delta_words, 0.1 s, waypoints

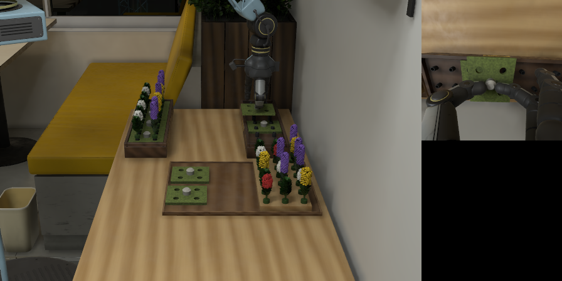R 163 668 1873, -1 100 0, 0 0 100, 15, tips 0 -22 159, 30 98 175, 0 17 161, -30 94 176. Base. Camera 780, 0 39 92, 100 0 0

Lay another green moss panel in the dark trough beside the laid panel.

R right 18 down 20 away 56 tipaway 0 close 14t500506497i500501500m500491495r500500500 B501500500
